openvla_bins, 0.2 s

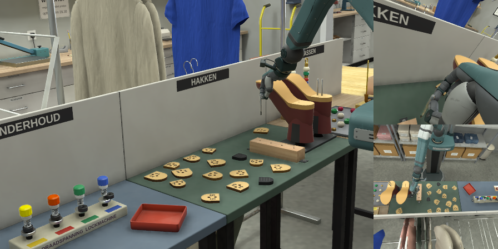R 276 -92 1874, -27 92 29, -6 -32 95, 0, tips 18 36 107, 19 51 108, 7 44 63. Base. Camera 1440, -4 -96 -28

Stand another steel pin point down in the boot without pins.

132 89 118 129 129 129 0 128 128 128 128 128 128 128 129 128 128 128 128
